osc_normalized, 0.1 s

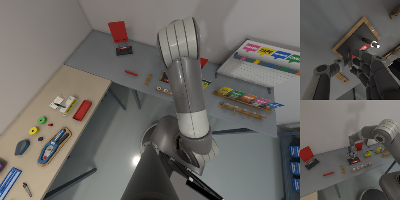R 540 313 115, -1 0 -100, -61 -79 0, 11, tips 0 -17 175, 30 10 176, 0 17 178, -30 11 176. Base. Camera -11 185 817, 31 18 -93, 50 -87 0

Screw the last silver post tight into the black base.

[0.000, 0.000, 0.000, -0.004, -0.006, -0.029, 1.00, 0.000, 0.000, 0.000, 0.000, 0.000, 0.000, 0.000, 0.000, 0.000, 0.000, 0.000, 0.000, 0.000, 0.000, 0.000]
